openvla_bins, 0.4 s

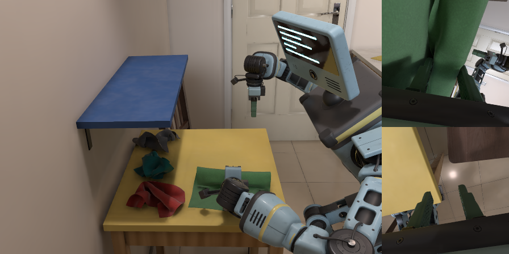R 268 -65 1592, 5 91 42, 12 -42 90, 44. L 135 167 1195, 12 -7 99, 1 -100 -7, 41. Base. Camera 715, -5 -90 -44

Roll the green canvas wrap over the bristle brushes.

114 144 86 115 170 143 116 128 128 128 128 128 128 91 128 128 128
